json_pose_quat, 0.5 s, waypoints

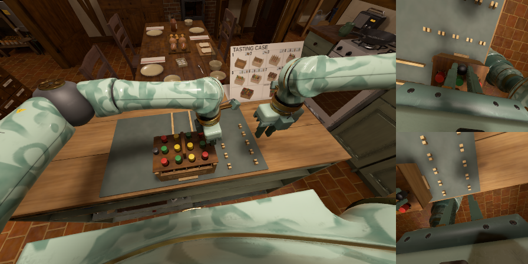R 327 -274 200, -1 1 -100, 0 -100 -1, 27. L 358 -106 160, 0 -17 -99, -100 0 0, 21. Base. Camera 110 -12 572, 57 -9 -82, -16 -99 0
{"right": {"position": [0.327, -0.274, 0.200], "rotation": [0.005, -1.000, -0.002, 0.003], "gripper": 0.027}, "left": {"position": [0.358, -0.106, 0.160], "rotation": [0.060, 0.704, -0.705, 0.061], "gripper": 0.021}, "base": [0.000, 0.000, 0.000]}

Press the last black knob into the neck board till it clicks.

{"left": {"position": [0.358, -0.105, 0.149], "gripper": 0.000}}
